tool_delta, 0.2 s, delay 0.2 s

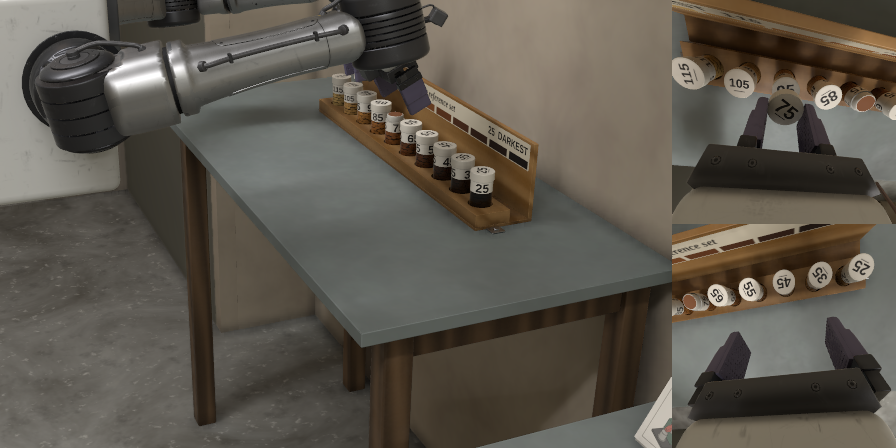R 116 517 1675, 40 90 17, 39 0 -92, 94. L 51 567 1985, 18 98 8, 39 0 -92, 38. Base. Camera 1518, 0 41 91, 100 -1 0

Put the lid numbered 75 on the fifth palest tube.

R500500500 L504592504500500500490 B500500500
